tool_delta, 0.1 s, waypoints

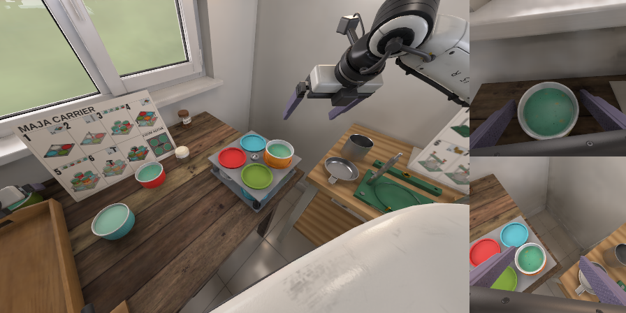R 222 245 413, -1 85 53, 100 1 1, 128. L -780 504 278, -59 63 50, 64 0 76, 128. Base. Camera 547, 0 72 70, 100 0 0

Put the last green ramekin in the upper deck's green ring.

R500500500500500499500 L500500499500500499463 B500500500
